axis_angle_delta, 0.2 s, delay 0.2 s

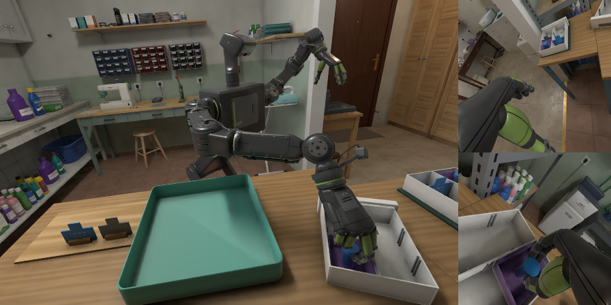R 704 -274 65, 3 3 -100, 91 -41 1, 29, tips 14 25 124, 24 69 126, 6 69 125, -10 43 56, -22 42 51. L 305 336 312, 0 0 -100, -100 0 0, 96, tips 15 12 123, 21 -106 124, 4 -106 125, -13 -107 122, -28 -104 102. Base. Camera 814 -666 465, -72 55 -42, 64 77 -8

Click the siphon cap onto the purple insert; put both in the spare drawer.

right position: 0.0 0.0 0.0; rotation: 0.31 0.93 -0.18 0.3; gripper: 4.6; thumb: 0.1 -0.8 0.0; index: 0.0 0.8 0.0; middle: 0.0 0.8 0.0; ring: 0.0 -0.2 0.6; little: 0.0 -0.1 0.4
left position: 0.0 0.0 0.0
base: 0.0 0.0 0.0
